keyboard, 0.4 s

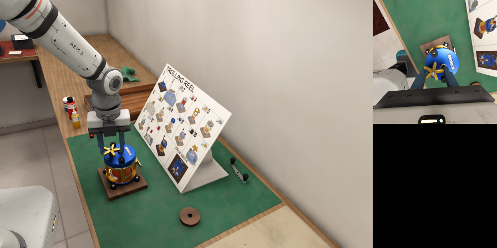R -185 505 604, 0 100 0, 97 0 25, 45. Base. Camera 1450, 4 55 83, 100 -7 0

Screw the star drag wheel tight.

> a1 s3 e48 x10
